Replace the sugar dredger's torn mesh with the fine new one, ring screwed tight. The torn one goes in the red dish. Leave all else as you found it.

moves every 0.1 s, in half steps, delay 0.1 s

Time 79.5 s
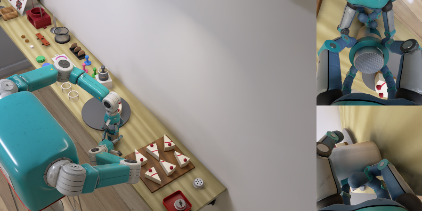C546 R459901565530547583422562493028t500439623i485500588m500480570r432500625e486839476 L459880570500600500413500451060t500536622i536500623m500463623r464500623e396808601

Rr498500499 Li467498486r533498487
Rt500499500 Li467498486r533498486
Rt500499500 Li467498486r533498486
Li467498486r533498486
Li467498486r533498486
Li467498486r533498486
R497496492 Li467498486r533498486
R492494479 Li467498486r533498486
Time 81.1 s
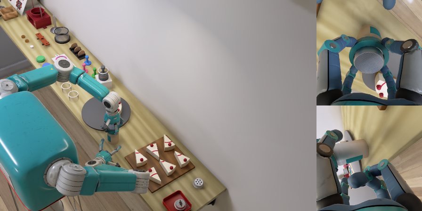C546 R459895541529547583422562492030t500437624i485500588m500480570r426500623e497836461 L459880570500600500412500452060t500536622i536500623m500463623r464500623e396808601

R514478432e526484450 L501486498i467497486r533497486
R510482446 L501482498i467497486r533497486
R506488466 L498486499i467497486r533497486
R503494484 L498490499i467497486r533497487
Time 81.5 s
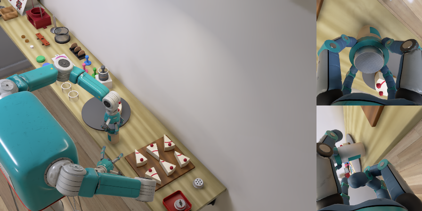C546 R462891526529547583422562492030t500437624i485500588m500480570r426500623e503833451 L459878570500600500413500451060t500536622i536500623m500463623r464500623e396807601

Li467497486r533497487
Li467497486r533497486
Lt500479493i467497486r533497486
L502494496500492500500i467497486m500533486r533497486
L505490493500476500500i467497486r533497486
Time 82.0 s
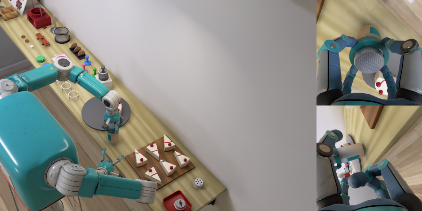C546 R463891524530547583422562492030t500437624i485500588m500480570r426500623e503832449 L459878570500600500413500451060t500536622i536500623m500463623r463500623e396806601

L510488487500464500500i467497486m500534486r533497486
L514488482500460500500t500478493i467497486r533497486
L518490477500460500500i467497486r533497486
L521490476500462500500i467497486r533497486
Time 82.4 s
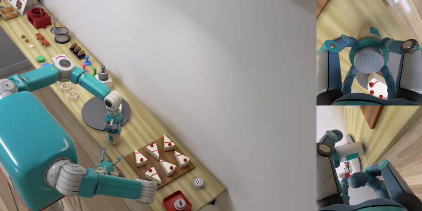C546 R463891524530547583422563492030t500437624i485500588m500480570r426500623e503832449 L461876568500600500426500433060t500536622i536500623m500463623r463500623e398806599

L522492475500462500500i467497486r533497486
L522494475501460498500i467497486r533497486
L522496475501460498500t500479493i467497486r533497486
L522496475501462498500i467497486r533497486
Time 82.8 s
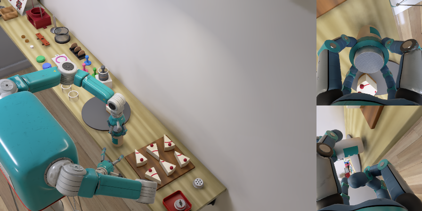C546 R463891524530547583422563492030t500437624i485500588m500480570r426500623e503832449 L466876563500600500449500414060t500536623i536500623m500463623r463500623e403807594

L521498476500462500500i467497486m500533486r533497486
L520500478500462500500i467496486r533496486
L518504479498460499500i467496486m500534486r533496486
L513504484501460498500i467496486r533496486
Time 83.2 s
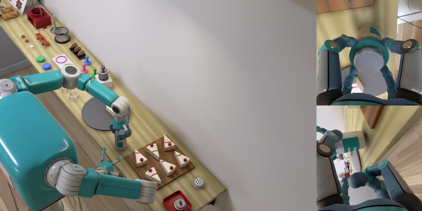C546 R463891524530547583422563492030t500437624i485500588m500480570r426500623e503832449 L471876558499600500476500403060t500536622i536500623m500463623r463500623e407808589

L507506488501460498500i467496486r533496486
L507506490500462500500i467496486r533496486
L503508493500470500500i467496486r533496486
L500508496500486500500i467496485r533496486
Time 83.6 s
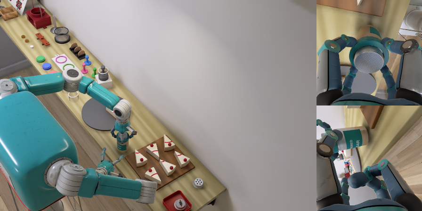C546 R463891524530547583422563492030t500437624i485500588m500480570r426500623e503832449 L474878555500600500505500400060t500536622i536500623m500463623r463500623e409810585

L498504499i467496485r533496486
Li467496486r533496486
Li467496486r533496486
Li467496486m500534485r533496486
